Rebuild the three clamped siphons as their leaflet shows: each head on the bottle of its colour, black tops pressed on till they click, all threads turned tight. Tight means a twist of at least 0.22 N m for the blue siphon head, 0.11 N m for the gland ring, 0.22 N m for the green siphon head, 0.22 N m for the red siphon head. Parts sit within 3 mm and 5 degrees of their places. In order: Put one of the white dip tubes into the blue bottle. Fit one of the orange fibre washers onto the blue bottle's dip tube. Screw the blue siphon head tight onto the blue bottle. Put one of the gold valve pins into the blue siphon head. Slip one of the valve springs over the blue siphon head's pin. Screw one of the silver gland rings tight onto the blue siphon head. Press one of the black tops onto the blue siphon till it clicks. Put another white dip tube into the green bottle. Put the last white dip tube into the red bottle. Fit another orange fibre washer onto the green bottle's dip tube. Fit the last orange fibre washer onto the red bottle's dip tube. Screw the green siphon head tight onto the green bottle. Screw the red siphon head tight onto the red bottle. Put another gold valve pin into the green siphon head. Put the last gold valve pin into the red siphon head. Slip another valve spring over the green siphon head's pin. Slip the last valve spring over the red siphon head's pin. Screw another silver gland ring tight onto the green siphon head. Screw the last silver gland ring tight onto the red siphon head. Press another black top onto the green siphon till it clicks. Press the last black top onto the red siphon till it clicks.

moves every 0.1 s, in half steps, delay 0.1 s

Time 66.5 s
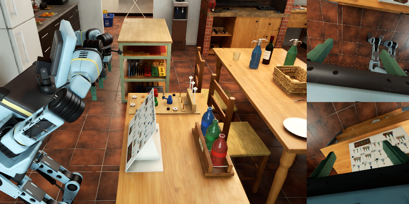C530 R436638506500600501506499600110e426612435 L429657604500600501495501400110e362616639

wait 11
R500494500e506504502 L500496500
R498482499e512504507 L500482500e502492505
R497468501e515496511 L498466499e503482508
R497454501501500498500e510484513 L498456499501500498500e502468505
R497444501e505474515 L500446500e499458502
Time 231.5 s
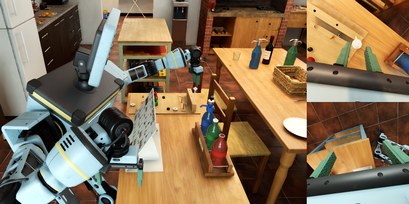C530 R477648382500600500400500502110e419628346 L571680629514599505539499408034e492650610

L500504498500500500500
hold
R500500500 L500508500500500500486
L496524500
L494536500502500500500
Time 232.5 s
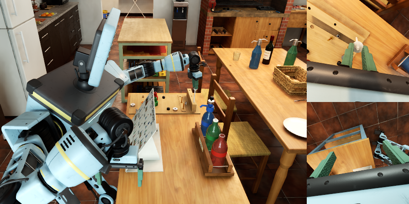C530 R477648382500600500400500502110e419628346 L570690629514599506539500408020e488651613

L500504500
L500504500500500500480
hold
hold
hold
hold
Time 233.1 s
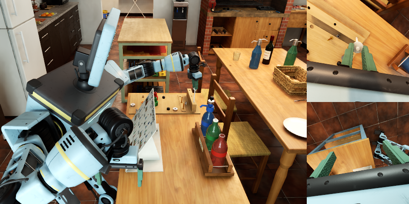C530 R477648382500600500400500502110e419628346 L570690629514599507539500408020e488651613

hold
hold
hold
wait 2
L502478500
L502454500
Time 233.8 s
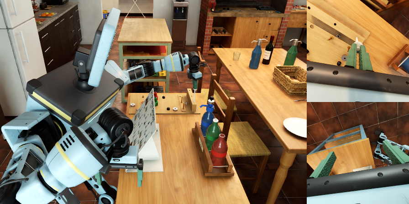C530 R477648382500600500400500502110e419628346 L570689629514599507539501408007e488651613

L500438500
L500434500
L500424500
L502420496500504500500
L503420492502508500500
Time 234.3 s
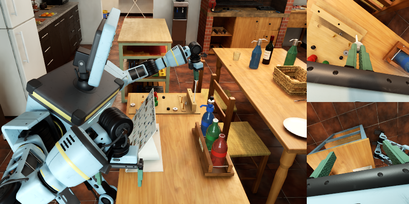C530 R477648382500600500400500502110e419628346 L570669628514599505538500407007e495647608

L501422488502510498500
L501426484502510498500e517458487
L504434480502510500500e509446493
L502438476500510500500
L502440474500508500500
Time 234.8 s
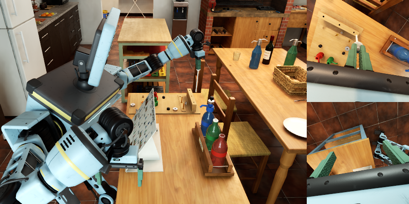C530 R477648382500600500400500502110e419628346 L571652624515599505530501405007e499639604

L505438464500510500500
L503438456500510500500e493432491
L504438446500512500500e495432488
R500500500 L503430432500514500500e498430480
L506432418500514500500e504438470
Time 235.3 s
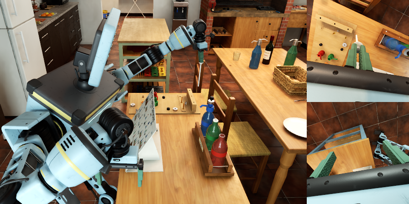C530 R477647382500600500400500502110e419628346 L572635613516599503520500402007e500624601

L509448410500514500500e509452469
L510454404500516500500e511458467
L510464402500516500500e515466465
L510472398500516502500e519472459
L510478394500516500500e521478460
